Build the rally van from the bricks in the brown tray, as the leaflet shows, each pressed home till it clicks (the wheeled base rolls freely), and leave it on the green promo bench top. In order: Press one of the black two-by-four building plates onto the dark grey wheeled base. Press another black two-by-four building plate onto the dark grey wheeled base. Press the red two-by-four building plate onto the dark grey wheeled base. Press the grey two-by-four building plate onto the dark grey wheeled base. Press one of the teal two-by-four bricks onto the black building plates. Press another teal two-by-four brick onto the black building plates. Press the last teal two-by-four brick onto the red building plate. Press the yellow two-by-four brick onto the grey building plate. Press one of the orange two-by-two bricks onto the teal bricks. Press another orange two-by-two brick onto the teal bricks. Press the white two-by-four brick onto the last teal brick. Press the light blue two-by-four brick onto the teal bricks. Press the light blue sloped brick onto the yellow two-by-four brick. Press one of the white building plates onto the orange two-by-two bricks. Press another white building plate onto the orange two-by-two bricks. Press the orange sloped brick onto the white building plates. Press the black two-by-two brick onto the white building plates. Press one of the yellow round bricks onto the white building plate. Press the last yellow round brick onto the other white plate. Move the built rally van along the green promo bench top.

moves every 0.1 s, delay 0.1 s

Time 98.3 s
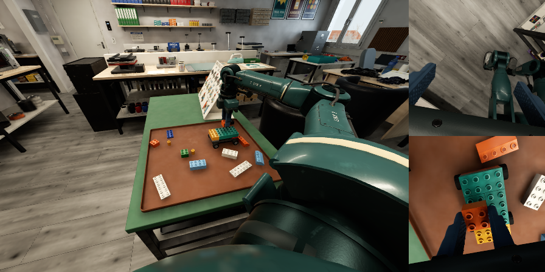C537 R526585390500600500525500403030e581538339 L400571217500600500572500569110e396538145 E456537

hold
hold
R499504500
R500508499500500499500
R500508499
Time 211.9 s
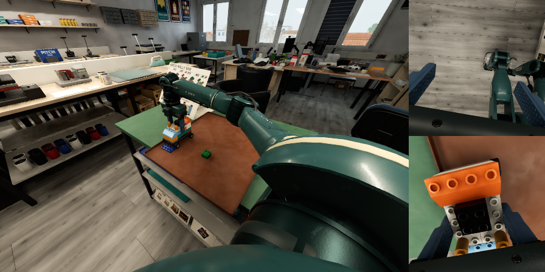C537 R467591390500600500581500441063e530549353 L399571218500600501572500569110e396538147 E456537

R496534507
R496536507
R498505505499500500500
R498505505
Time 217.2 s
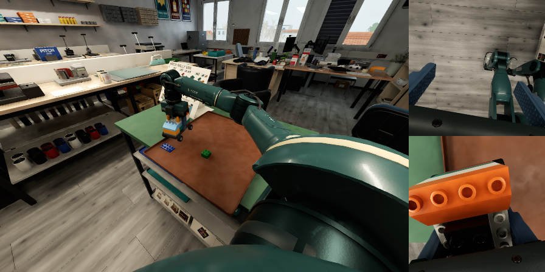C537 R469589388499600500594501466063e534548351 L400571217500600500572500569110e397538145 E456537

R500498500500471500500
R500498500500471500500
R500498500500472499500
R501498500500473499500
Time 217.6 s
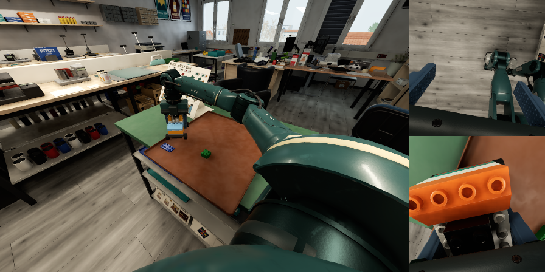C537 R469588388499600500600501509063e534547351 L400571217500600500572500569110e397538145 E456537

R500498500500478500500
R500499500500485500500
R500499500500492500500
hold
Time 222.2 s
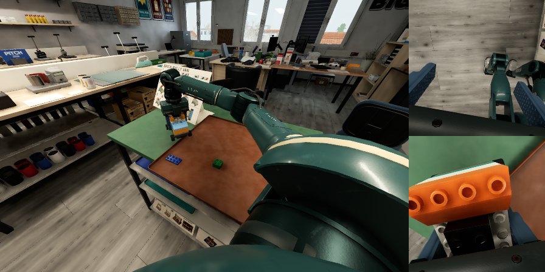C537 R469588388499600500590500543063e534547351 L400571217500600500572500569110e397538145 E456537

B502501499
B503501498
B505501498
B506501497
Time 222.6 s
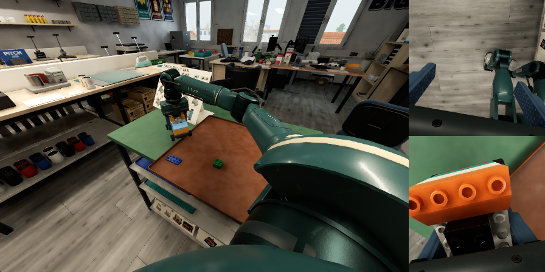C537 R469588388499600500590500543063e534547351 L400571217500600500572500569110e397538145 E456537

B506502496
B507502496
B508503496
B509503495
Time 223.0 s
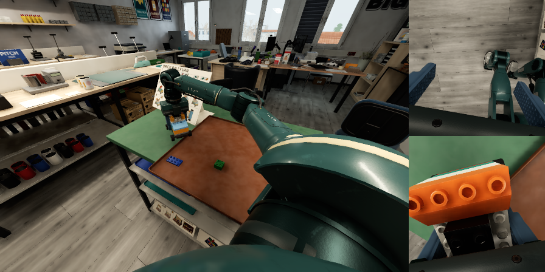C537 R469588388499600500590500543063e534547352 L400571217500600500572500569110e396538145 E456537

B509503495
B510502495
B510502495
B510503494
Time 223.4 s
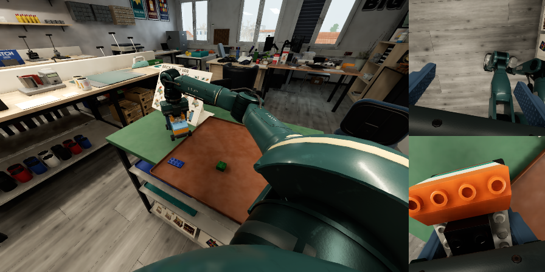C537 R469588388499600500590500543063e534547352 L400571217500600500572500569110e396538145 E456537

B510503494
B510503495
B510503495
B509503495
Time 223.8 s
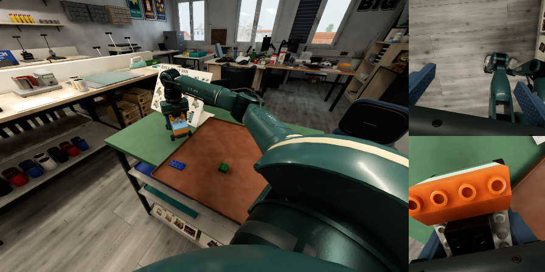C537 R469588388499600500590500543063e534547351 L400571217500600500572500569110e397538145 E456537

B508503495
B508502496
B507502496
B506502497
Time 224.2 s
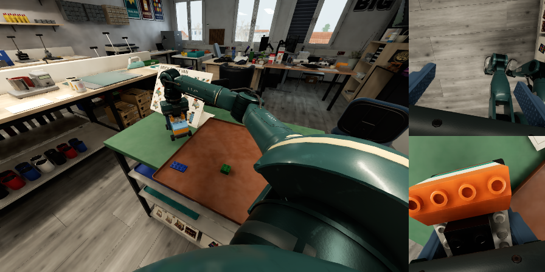C537 R469588388499600500590500543063e534547352 L400571217500600500572500569110e397538145 E456537

B505501497
B504501498
hold
B501500499
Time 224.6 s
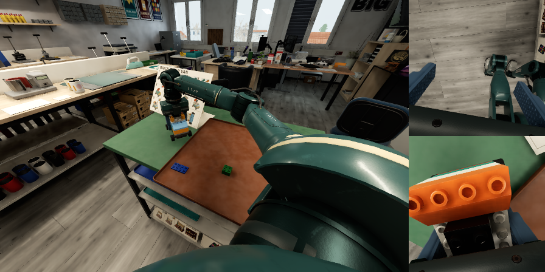C537 R469588388499600500590500543063e534547351 L400571217500600500572500569110e397538145 E456537

hold
hold
hold
hold
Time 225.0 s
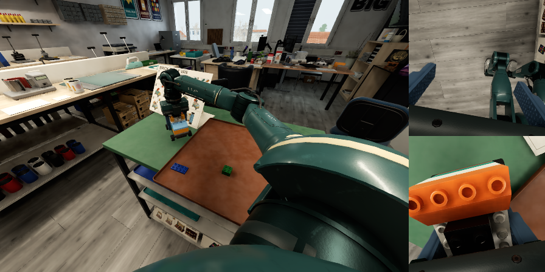C537 R469588388499600500590500543063e534547351 L400571217500600500572500569110e396538145 E456537

R494502499500498500500
R486505499500496500500
R479507498500494500500
R476508498500493500500
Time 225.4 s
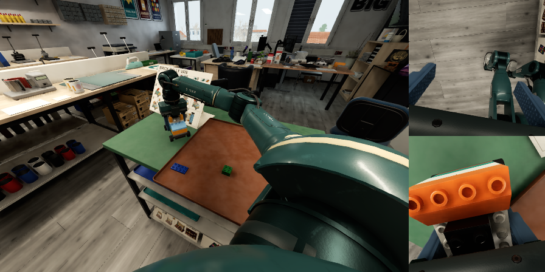C537 R466589388499600500589501545063e531547351 L400571217500600500572500569110e396538145 E456537

R476510499501492499500
R478511499501493499500
R486512499500496500500
R495512499
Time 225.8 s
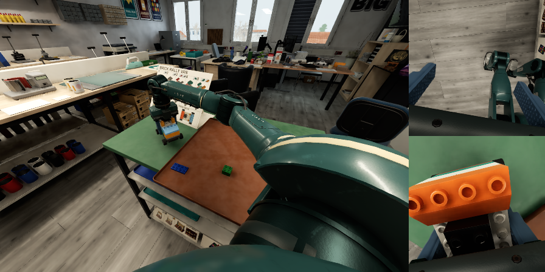C537 R456594387501600500584499555063e521548349 L400571217500600500572500569110e397538145 E456537

R500511500
R500510500
R500507500
R500505500
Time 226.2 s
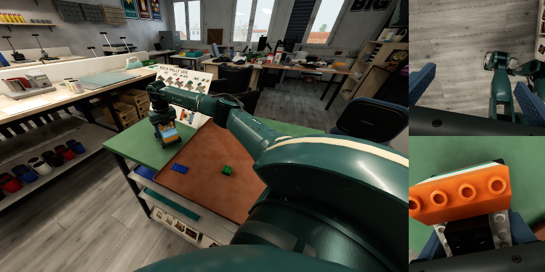C537 R455599387500600500583500555063e520550349 L400571217500600500572500569110e396538145 E456537

R500503500
hold
R501502500
hold
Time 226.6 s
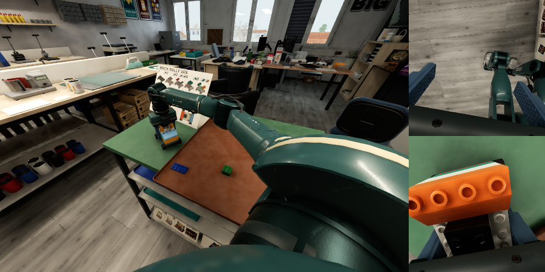C537 R455600387499600500583500555063e520550349 L400571217500600500572500569110e396538145 E456537

hold
R500499500500500500500
hold
hold
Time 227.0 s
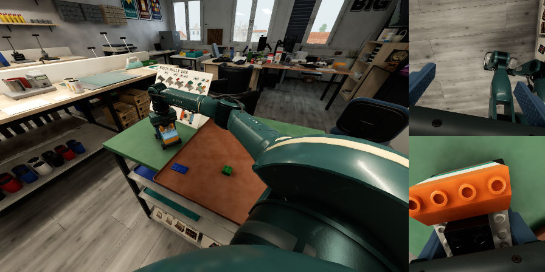C537 R455600387499600500583501555063e520550349 L400571217500600500572500569110e397538145 E456537

hold
R500500500500500500517
hold
hold
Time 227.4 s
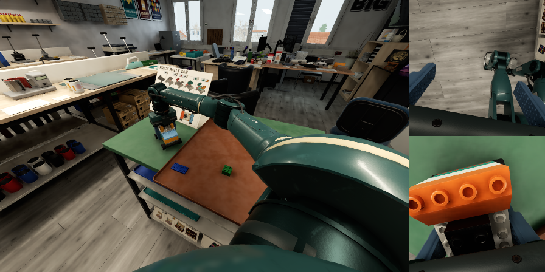C537 R455600387499600500583501555071e520550349 L400571217500600500572500569110e397538145 E456537

hold
R500497500500500499500
R500489500
R500477500
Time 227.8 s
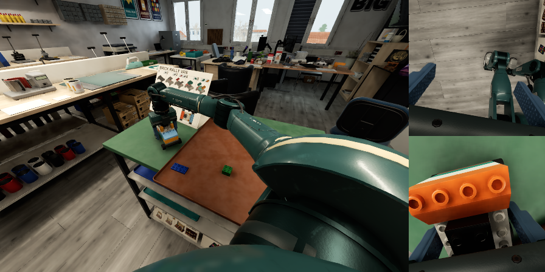C537 R455599387500600500583500555080e520550349 L400571217500600500572500569110e396538145 E456537

R500465499
R500457500
R500457500
R500463499
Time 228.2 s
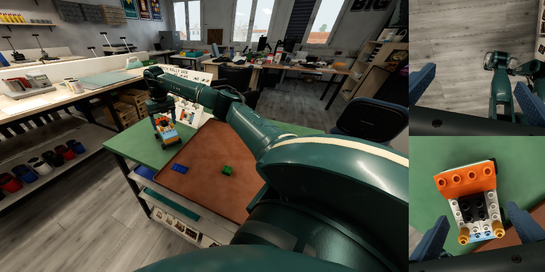C537 R455584387500600500583500555080e519544349 L400571217500600500572500569110e396538145 E456537

R500473497500502500500
R502485490500507500460
R506498479500516500460
R508506470500524500460e523507505
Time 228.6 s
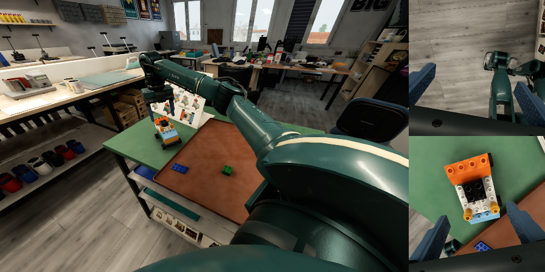C537 R456574384500600500587500549074e519538349 L400571217500600500572500569110e397538145 E456537

R509510465499528500460e525505505
R510511461499530500500
R510511460500530500500
R510510460500530500500e520500502
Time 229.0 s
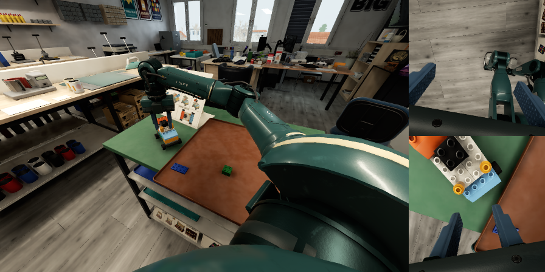C537 R460578368500600501600500509038e530541351 L400571217500600500572500569110e397538145 E456537

R510510460499531500500e518499501
R510512462499530500500e515502501
R509517468499525500500e512507500
R507520477499518500500e508510499
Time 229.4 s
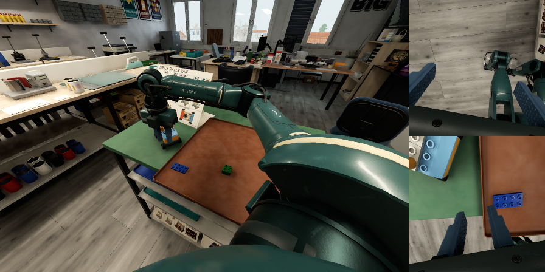C537 R464582352500600501594500466030e537541352 L400570217500600500572500569110e396537145 E456537

R503520488499509500500 Le501497499
R501518496e504506500
R500510500e501503500
Re500499500
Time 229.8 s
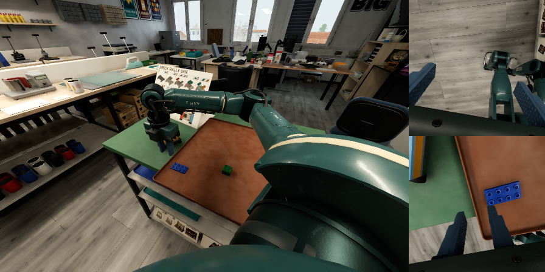C537 R465590347500600500589500454030e540546352 L400571217500600500572500569110e397538145 E456537

hold
R500501500
hold
R500500500500500500492
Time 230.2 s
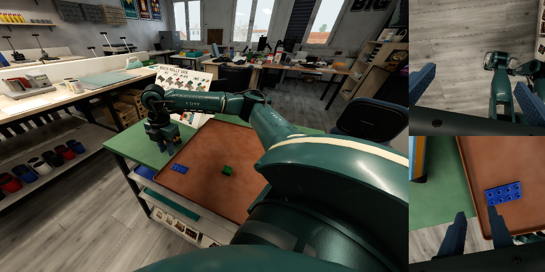C537 R465590348500600500589500455030e540546352 L400571217500600500572500569110e397538145 E456537

R501504504
R503510509
R505516514
R506520518
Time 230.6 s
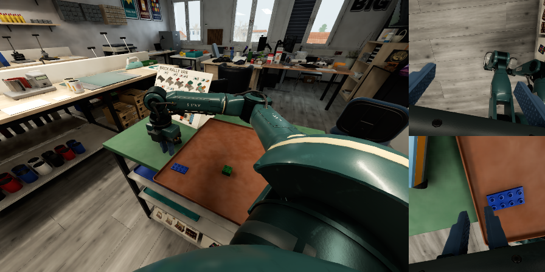C537 R466593350500600500589500455022e540547352 L400571217500600500572500569110e397538145 E456537

R505522516
R504522510
R502519504
R501515501
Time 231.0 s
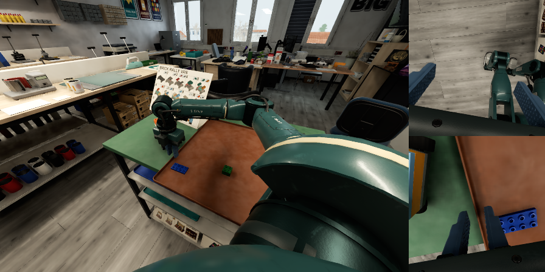C537 R468603356500600500589499455022e543550351 L400571217500600500572500569110e397538145 E456537

R499509500
hold
hold
R500500500501500501478
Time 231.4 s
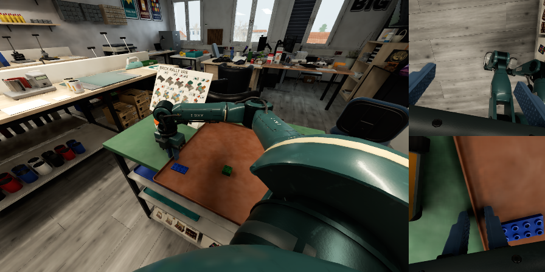C537 R468606356500600500589500455022e543552351 L400571217500600500572500569110e397538145 E456537

hold
R500500500500500500500
hold
hold
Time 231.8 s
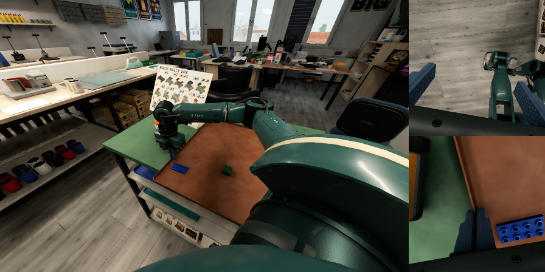C537 R468606356500600501589500455003e543552351 L400571217500600500572500569110e397538145 E456537

hold
R507500500
R513500501
R520500502
R524500503
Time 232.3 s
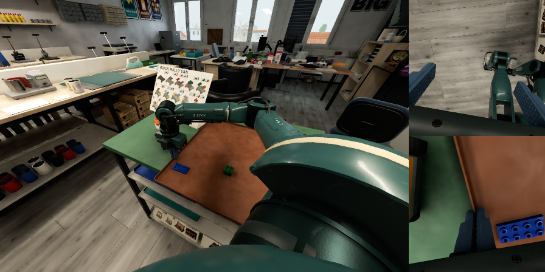C537 R470606356499600500589501455003e546552351 L400571217500600500572500569110e397538145 E456537

R525500503
R525499503
R526499503
R526499503
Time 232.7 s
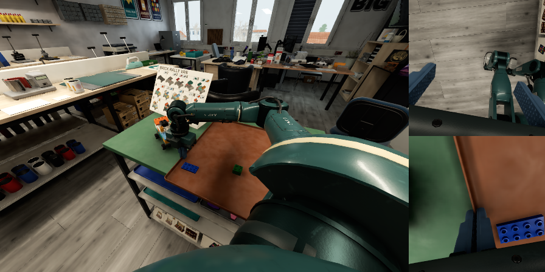C537 R479606357499600500589501455003e555551349 L400571217500600500572500569110e397538145 E456537

R525499502
R524499502
R524499502
R524499502
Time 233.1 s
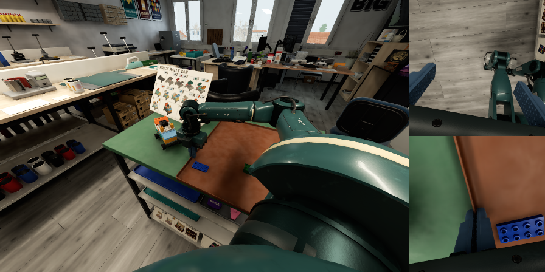C537 R490606358499600501589501455003e565549347 L400571217500600500572500569110e397538145 E456537

R524499503
R524499503
R524499502
R524499502
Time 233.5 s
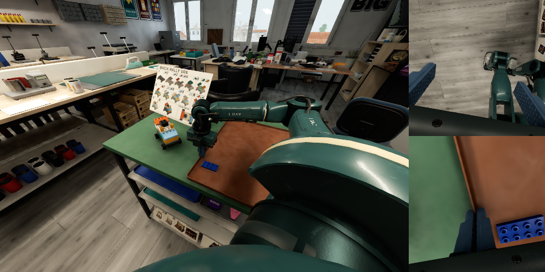C537 R499606359499600501589501455003e573547343 L400571217500600500572500569110e397538145 E456537

R524499503
R523499503
R519499502
R515499501
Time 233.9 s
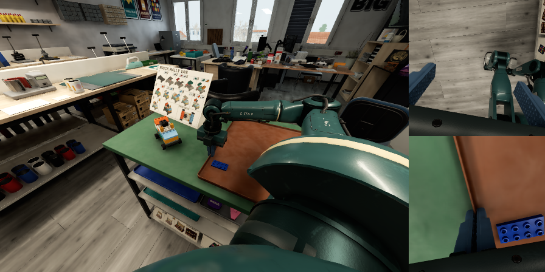C537 R509606360499600501589501455003e582545339 L400571217500600500572500569110e397538145 E456537

hold
R504499500
R501499500
hold
R501499500500500500519
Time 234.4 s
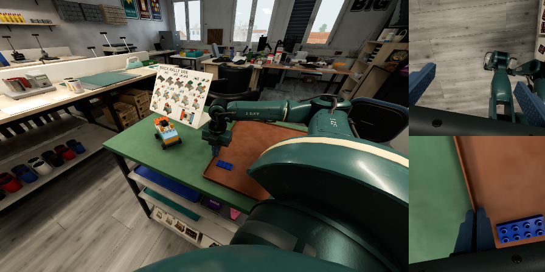C537 R513606360500600501589501455003e585544337 L400571217500600500572500569110e397538145 E456537

hold
hold
hold
R499499500
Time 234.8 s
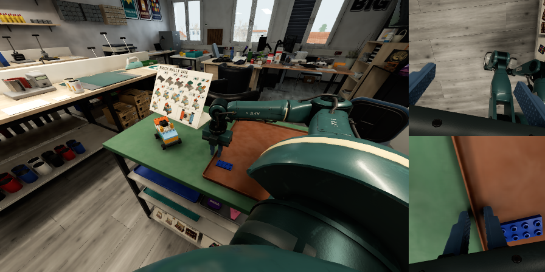C537 R513606360499600501589501455022e585544337 L400571217500600500572500569110e396538145 E456537

R500490500
R500479501499501500500
R500469507497506504500
R499466513494512508518
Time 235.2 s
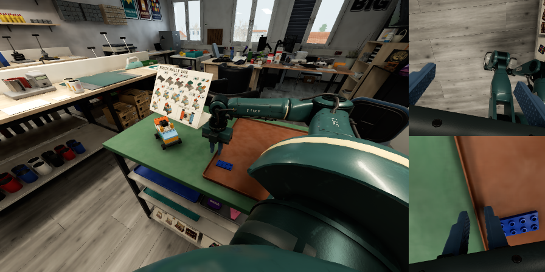C537 R513601361499600500589501454022e585543337 L400571217500600500572500569110e396538145 E456537

R499472520490519512500
R499482524488524515500
R499486527487527517500
R500486528487527517500
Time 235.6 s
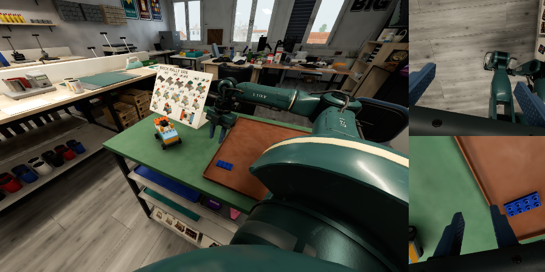C537 R513589368481598489573507432040e587542335 L400571217500600500572500569110e397538145 E456537

R499486529488527517500
R498487529488527517500
R498489530488526517500
R497490531488526517500
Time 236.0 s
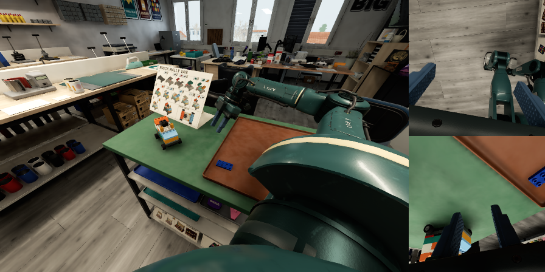C537 R512583381451586485538506408040e589541333 L400571217500600500572500569110e397538145 E456537

R496491533488527517500
R496493534488527517500
R495495535488526517500
R494497535488526517500
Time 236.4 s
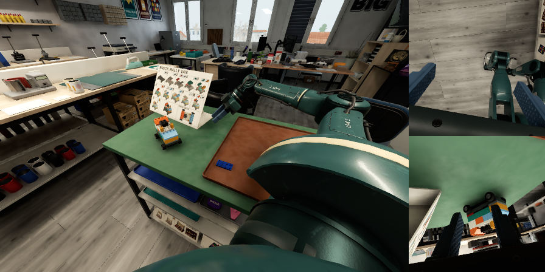C537 R511579395427568495500492400040e589541333 L400571217500600500572500569110e397538145 E456537

R494498536488527517500
R494500537488527517500
R494501536488525516500
R494501534489523515500
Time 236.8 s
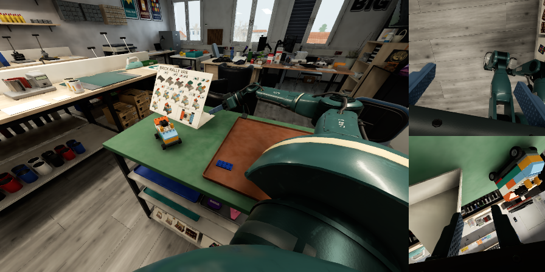C537 R508578410414548515467469411040e588543334 L400571217500600500572500569110e396538145 E456537

R496500526492519511500
R498500518494513508500
R499500508497507504500
R499500503
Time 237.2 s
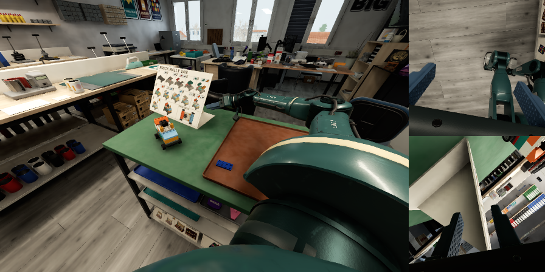C537 R507578422413536533452450428040e585546336 L400571217500600500572500569110e397538145 E456537

hold
hold
R493501500
R487502501501499500500
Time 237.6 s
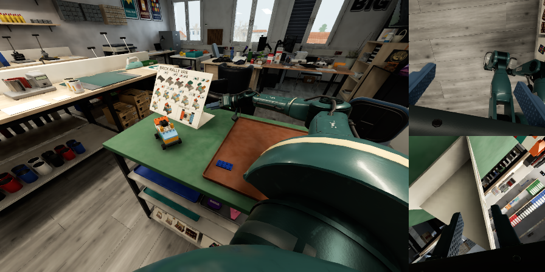C537 R506578423413535535451449429040e585546336 L400571217500600500572500569110e397538145 E456537

R482503502e490501508
R481504503501500499500
R482504504
R485506505
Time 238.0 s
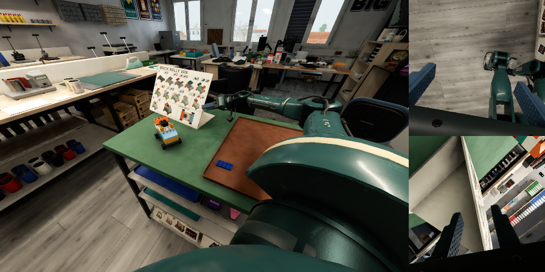C537 R499579424413535535451450428040e581546339 L400571217500600500572500569110e396538145 E456537

R488506505
R489505504
R493503503
hold
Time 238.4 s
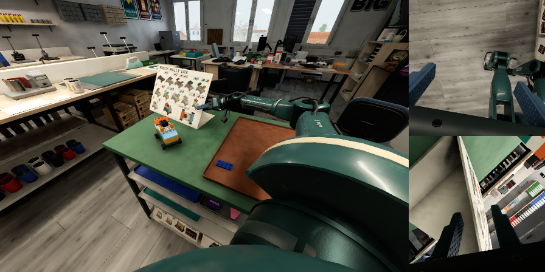C537 R494582426413536535451451428040e577548341 L400571217500600500572500569110e396538145 E456537

hold
R500500499500500500460
hold
R500500500
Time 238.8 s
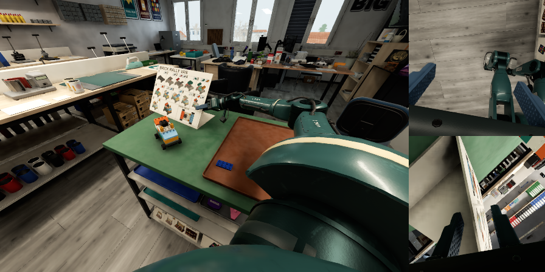C537 R493582426413536535451450428034e576549342 L400571217500600500572500569110e397538145 E456537

hold
hold
R500500500
hold
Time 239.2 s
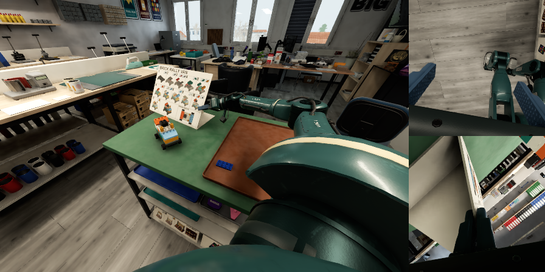C537 R493582426413536535451450429003e576549342 L400571217500600500572500569110e397538145 E456537

hold
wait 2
R506500499
R512500497501499500500
R517500496
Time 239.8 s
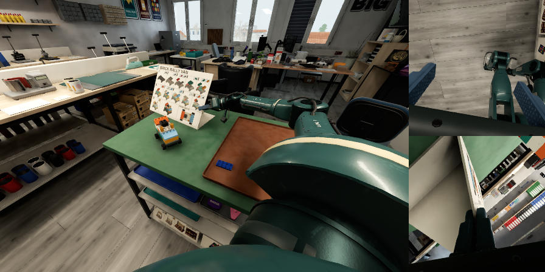C537 R495582426413536535451450429002e577548341 L400571217500600500572500569110e397538145 E456537

R518500496
R519500496
R519500496501499500500
R519500496
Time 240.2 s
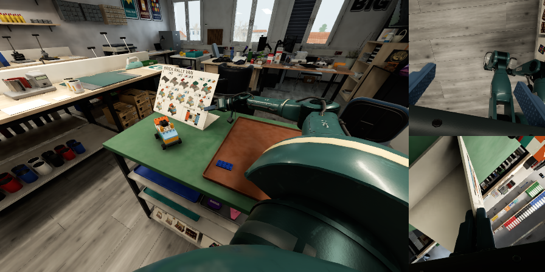C537 R502582424413536534451450428002e581547339 L400571217500600500572500569110e397538145 E456537

R519500496
R519500496
R519500496501499500500
R519500496
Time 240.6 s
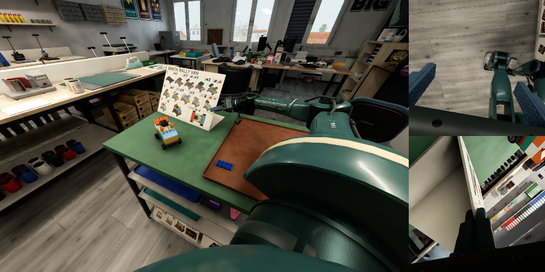C537 R510582422413536534452450428002e586546336 L400571217500600500572500569110e397538145 E456537

R519500497
R519500496
R518500496501499500500
R515500497
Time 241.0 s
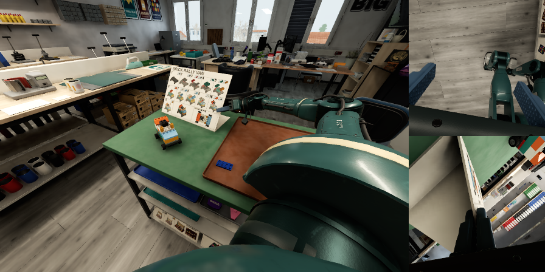C537 R518582420412536533453450427002e589544333 L400571217500600500572500569110e397538145 E456537

R511500498
R507500499
hold
hold
